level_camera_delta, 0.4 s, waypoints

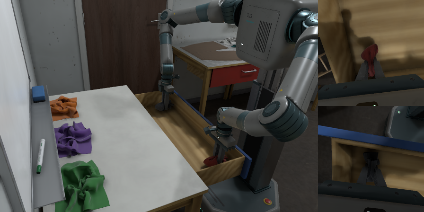R 76 789 1384, 0 100 0, 43 0 -90, 20. L 313 789 881, 0 100 0, -43 0 90, 18. Base. Camera 1469, 2 49 87, 100 -5 0

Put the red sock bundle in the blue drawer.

R502507502500500500499 L504507500500500500499 B500500500
